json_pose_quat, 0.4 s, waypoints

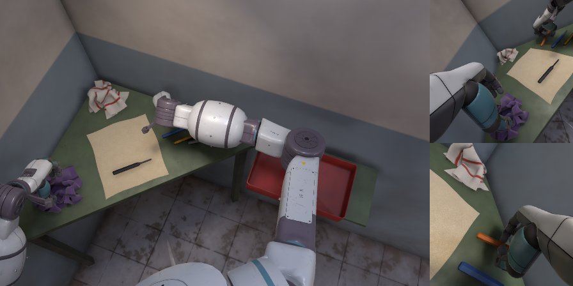R 845 -197 28, 1 -21 -98, 100 2 1, 0, tips 24 43 133, 27 72 135, 9 55 82. L 653 240 184, 0 0 -100, -94 34 0, 60, tips 21 -18 153, 30 -98 155, 6 -99 154. Base. Camera 111 -87 1286, 40 -16 -90, -38 -92 0
{"right": {"position": [0.845, -0.197, 0.028], "rotation": [0.080, 0.696, 0.709, -0.072], "gripper": 0.000, "thumb": [0.024, 0.043, 0.133], "index": [0.027, 0.072, 0.135], "middle": [0.009, 0.055, 0.082]}, "left": {"position": [0.653, 0.240, 0.184], "rotation": [0.000, -0.575, 0.818, 0.002], "gripper": 0.060, "thumb": [0.021, -0.018, 0.153], "index": [0.030, -0.098, 0.155], "middle": [0.006, -0.099, 0.154]}, "base": [0.000, 0.000, 0.000]}

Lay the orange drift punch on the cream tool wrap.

{"right": {"position": [0.840, -0.193, 0.036], "rotation": [0.069, 0.697, 0.711, -0.063], "thumb": [0.024, 0.047, 0.132], "index": [0.028, 0.068, 0.133], "middle": [0.009, 0.055, 0.079]}, "left": {"thumb": [0.021, -0.019, 0.153]}}
